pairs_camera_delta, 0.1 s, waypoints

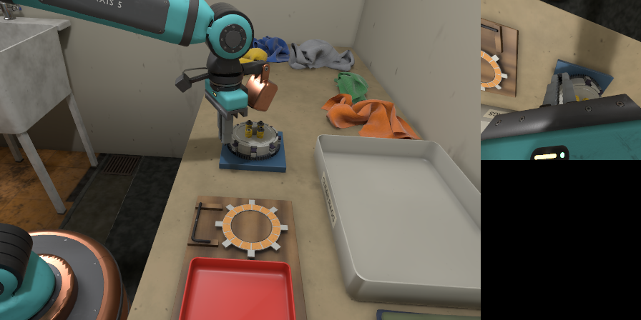R -35 -55 677, -4 79 61, -46 -56 69, 8. Camera 460, 4 -79 -61

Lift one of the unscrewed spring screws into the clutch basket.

position x=+0 y=+9 z=+8 rotation rx=-1.3 ry=+18.2 rz=+13.5 grip=-8
